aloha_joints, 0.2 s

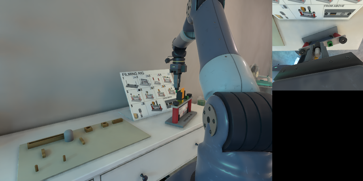R joints 40 45 54 1 81 -54, 498 -356 1110, 1 1 -100, 25 -97 -1, 22. Torso joints 585. Base. Camera -45 331 1263, 79 -58 -21, -59 -80 -1
[0.691, 0.788, 0.946, 0.018, 1.406, -0.947, 0.20, 0.585, 0.000, 0.000, 0.000]

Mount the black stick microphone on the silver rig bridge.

[0.764, 0.832, 0.875, 0.011, 1.430, -1.039, 0.11, 0.585, 0.000, 0.000, 0.000]
